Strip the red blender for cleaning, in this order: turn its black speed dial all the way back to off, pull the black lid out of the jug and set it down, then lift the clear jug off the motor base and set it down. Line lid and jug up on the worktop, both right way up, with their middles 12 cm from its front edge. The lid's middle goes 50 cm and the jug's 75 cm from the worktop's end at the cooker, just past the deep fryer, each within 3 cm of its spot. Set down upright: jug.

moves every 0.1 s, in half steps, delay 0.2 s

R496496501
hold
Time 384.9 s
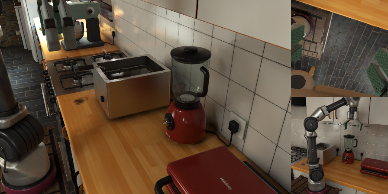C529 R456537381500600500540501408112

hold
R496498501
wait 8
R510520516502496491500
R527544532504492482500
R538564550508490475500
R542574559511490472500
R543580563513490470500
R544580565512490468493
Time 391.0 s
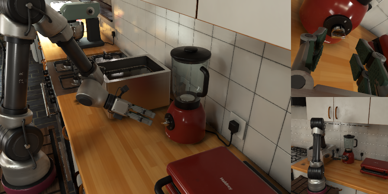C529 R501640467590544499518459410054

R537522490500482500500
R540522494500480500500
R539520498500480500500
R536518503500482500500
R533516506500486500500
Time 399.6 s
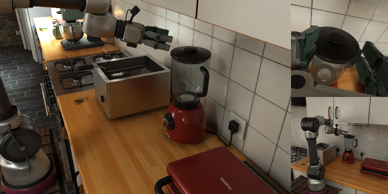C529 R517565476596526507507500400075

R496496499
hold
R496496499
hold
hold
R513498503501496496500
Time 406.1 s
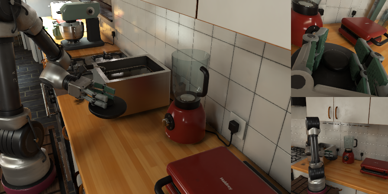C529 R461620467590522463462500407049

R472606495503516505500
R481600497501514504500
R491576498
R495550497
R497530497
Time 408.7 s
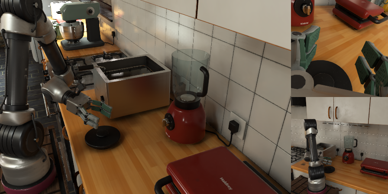C529 R457635464586527456454500411074

R587434463499480498500
R589436460499476498500
R587436463500470500500
R584438464500464500500
R574440468499460498500
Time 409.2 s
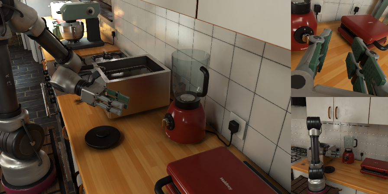C529 R479618455591527469468500405037

R567448472499460498500
R560452476499462498500
R554456478498466499500
R551462481498472501500
R548470485500476500500
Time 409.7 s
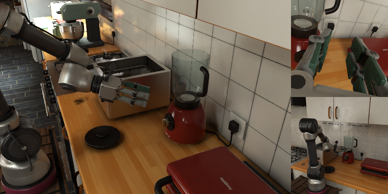C529 R499605448596527500500501400037

R547476490500482500500
R544478493500484500500
R544480495499486498500
R545482497499486498500
R548484500499486498500
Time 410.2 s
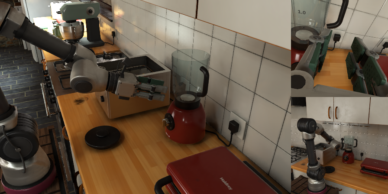C529 R511598444594528519520500402037

R548484502500486500500
R552486503500484500500
R553488505499482498500
R545492505499484498500
R533494506502488499500
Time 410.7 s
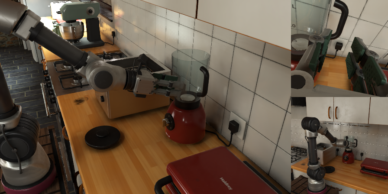C529 R524594444591528531532500405037

R516496504502492499500
hold
hold
hold
hold
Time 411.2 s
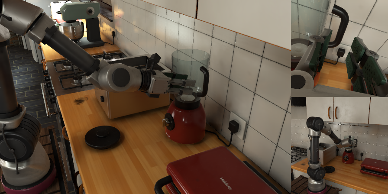C529 R532594445588528539541500409037

hold
R498494501
R500494500
hold
hold
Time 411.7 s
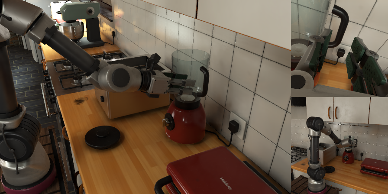C529 R532594445588528539541500409037

hold
R519502509499500498500
R542506520501502496500
R557512527
R555510527501500496500
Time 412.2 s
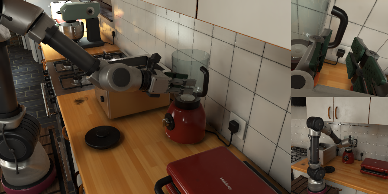C529 R533594445588527539541500409037

R549510522
R544510519501500498500
R538506517
R531506517501502498500
R517502510
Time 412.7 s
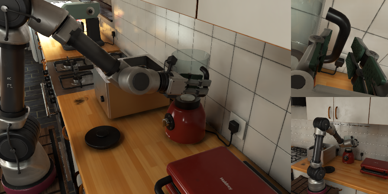C529 R547597451589525539540500409037

hold
hold
R496494501500500500462
hold
hold
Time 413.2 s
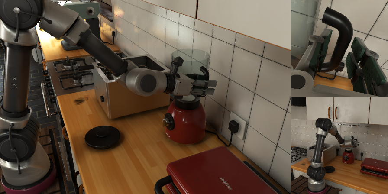C529 R552599453589524539540500408037

hold
hold
hold
hold
hold
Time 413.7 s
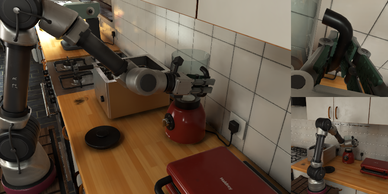C529 R552598454589524539540501408017

R498484501
R498472501
R498460499
R496458501
R496454499506500500500
